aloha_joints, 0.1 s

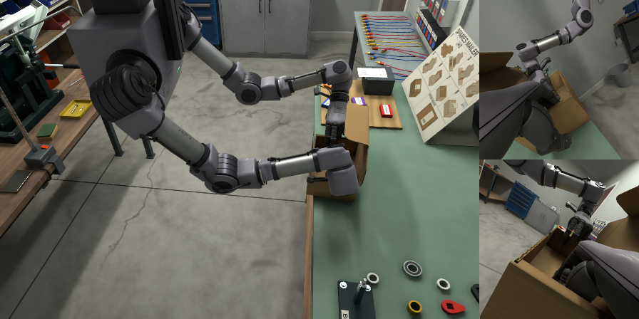R joints 27 -9 78 46 -91 -68, 550 -21 853, 0 33 -94, 18 93 32, 0, tips 21 44 81, 21 49 125, 5 43 74, -11 40 66, -27 37 60. L joints 37 1 70 55 -108 -81, 557 121 886, -3 -25 -97, 15 96 -25, 40, tips 15 -20 124, 23 -74 125, 5 -75 125, -11 -38 65, -27 -38 59. Torso joints 464. Base. Camera 367 -829 1660, -10 73 -67, 99 9 -5
[0.649, 0.012, 1.228, 0.961, -1.878, -1.421, 0.42, 0.015, -0.020, 0.124, 0.023, -0.074, 0.125, 0.005, -0.075, 0.125, -0.011, -0.038, 0.065, -0.027, -0.038, 0.059, 0.477, -0.163, 1.357, 0.806, -1.591, -1.184, 0.00, 0.021, 0.044, 0.081, 0.021, 0.049, 0.125, 0.005, 0.043, 0.074, -0.011, 0.040, 0.066, -0.027, 0.037, 0.060, 0.464, 0.000, 0.000, 0.000]

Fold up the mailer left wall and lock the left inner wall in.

[0.647, -0.011, 1.203, 0.920, -1.902, -1.405, 0.42, 0.015, -0.020, 0.124, 0.023, -0.073, 0.125, 0.005, -0.075, 0.125, -0.011, -0.041, 0.075, -0.027, -0.038, 0.059, 0.460, -0.162, 1.362, 0.796, -1.594, -1.189, 0.00, 0.021, 0.044, 0.081, 0.021, 0.054, 0.126, 0.005, 0.044, 0.074, -0.011, 0.040, 0.066, -0.027, 0.037, 0.060, 0.462, 0.000, 0.000, 0.000]
